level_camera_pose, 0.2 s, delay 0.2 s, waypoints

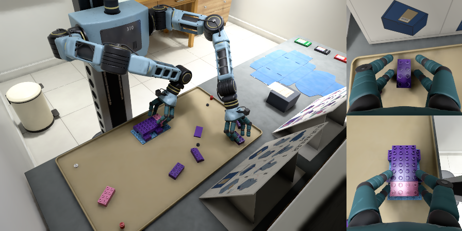R -40 742 745, -46 79 -41, -65 1 76, 45, tips 19 -30 131, 19 30 131, -19 36 131, -19 -37 132. L 327 764 670, 33 78 -54, -85 0 -53, 44, tips 19 30 131, 19 -30 131, -19 -30 131, -19 30 131. Base. Camera 805, 3 70 72, 100 -4 0
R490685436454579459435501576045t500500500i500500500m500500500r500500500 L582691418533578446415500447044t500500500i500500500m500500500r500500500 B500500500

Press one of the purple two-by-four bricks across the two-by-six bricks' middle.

R490685436453578459435501576092t500473500i500530500m500484502r500516501 L582692417534578447415500447024t500491500i500509500m500509500r500492500
